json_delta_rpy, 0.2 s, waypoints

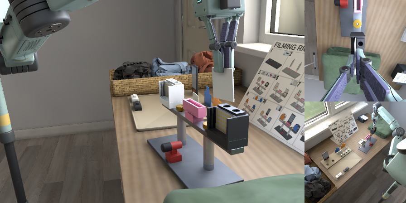R 704 -403 276, 2 -11 -99, 99 16 0, 2. Base. Camera 465 -926 376, 17 94 -29, 98 -19 -5

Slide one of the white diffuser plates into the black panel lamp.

{"arm": {"position": {"x": -0.8, "y": -4.9, "z": -15.0}, "rotation": {"roll": -0.6, "pitch": 0.0, "yaw": 0.1}, "grip": 0.00}, "base": {"forward": 0.1, "left": -0.1, "turn_left": 0.0}}
